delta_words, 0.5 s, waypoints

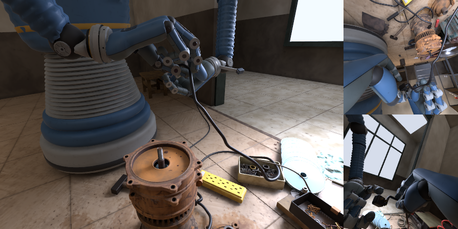R 42 85 521, 69 69 20, 72 -69 -12, 3, tips 27 58 198, 42 86 200, 12 88 200, -18 69 90. L -2 107 616, -57 -52 -63, 62 -78 9, 28, tips 26 -37 198, 28 -112 200, 11 -70 120, -18 -65 106. Camera 546, -3 41 91, 100 6 0

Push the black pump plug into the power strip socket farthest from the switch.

R right 0 tipaway 0 close 3t502528490i496486494m498487494r500500500 L left 5 up 4 near 5 tipaway 0 close 1t500501500i499500500m500500500r500500500
